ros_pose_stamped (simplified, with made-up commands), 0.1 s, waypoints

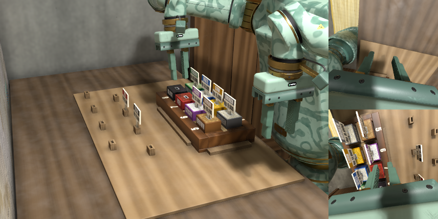R 457 -97 163, 0 21 -98, 100 -1 -1, 22. L 393 265 159, 0 1 -100, 100 -2 0, 45. Base. Camera 865 855 541, -32 -85 -42, -93 36 -1
right_pose: {position: {x: 0.4567, y: -0.0970, z: 0.1629}, orientation: {x: -0.707, y: -0.700, z: -0.071, w: 0.075}}
right_gripper: {position: 0.0220}
left_pose: {position: {x: 0.3931, y: 0.2653, z: 0.1586}, orientation: {x: -0.713, y: -0.701, z: -0.003, w: 0.002}}
left_gripper: {position: 0.0453}
base: {forward: 0.0000, left: 0.0000, turn_left: 0.000}

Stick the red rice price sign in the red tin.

right_pose: {position: {x: 0.4931, y: -0.1339, z: 0.1530}, orientation: {x: -0.709, y: -0.702, z: -0.050, w: 0.052}}
left_pose: {position: {x: 0.3935, y: 0.2652, z: 0.1592}, orientation: {x: -0.713, y: -0.701, z: -0.002, w: 0.001}}
base: {forward: 0.0002, left: 0.0001, turn_left: -0.001}
